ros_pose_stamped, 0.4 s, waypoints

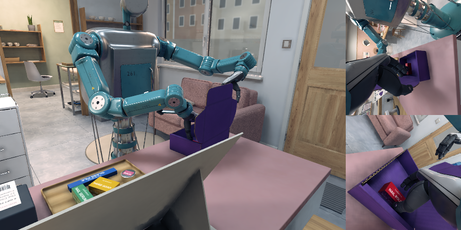R 548 -47 852, 26 0 -97, -1 100 0, 49, tips 16 15 124, 21 79 126, 4 79 125. L 570 194 978, 44 -37 -82, 68 73 4, 36, tips 15 -21 124, 21 -73 125, 4 -73 125. Base. Camera 1012 -741 1223, -62 72 -31, 76 65 2
right_pose: {position: {x: 0.5479, y: -0.0466, z: 0.8518}, orientation: {x: -0.004, y: 0.991, z: 0.001, w: 0.131}}
right_gripper: {position: 0.0494}
right_thumb: {thumb_x: 0.0156, thumb_y: 0.0145, thumb_z: 0.1245}
right_index: {index_x: 0.0210, index_y: 0.0792, index_z: 0.1259}
right_middle: {middle_x: 0.0042, middle_y: 0.0788, middle_z: 0.1253}
left_pose: {position: {x: 0.5698, y: 0.1937, z: 0.9776}, orientation: {x: 0.354, y: 0.886, z: -0.092, w: 0.285}}
left_gripper: {position: 0.0362}
left_thumb: {thumb_x: 0.0149, thumb_y: -0.0215, thumb_z: 0.1240}
left_index: {index_x: 0.0211, index_y: -0.0726, index_z: 0.1254}
left_middle: {middle_x: 0.0041, middle_y: -0.0728, middle_z: 0.1252}
base: {forward: 0.0000, left: 0.0000, turn_left: 0.000}

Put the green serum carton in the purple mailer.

right_pose: {position: {x: 0.5343, y: -0.0885, z: 0.9174}, orientation: {x: -0.004, y: 0.991, z: 0.000, w: 0.130}}
right_thumb: {thumb_x: 0.0155, thumb_y: 0.0147, thumb_z: 0.1245}
right_middle: {middle_x: 0.0043, middle_y: 0.0788, middle_z: 0.1252}
left_gripper: {position: 0.0365}
left_thumb: {thumb_x: 0.0151, thumb_y: -0.0221, thumb_z: 0.1239}
left_index: {index_x: 0.0211, index_y: -0.0732, index_z: 0.1254}
left_middle: {middle_x: 0.0041, middle_y: -0.0729, middle_z: 0.1252}
base: {forward: 0.0000, left: 0.0001, turn_left: 0.001}
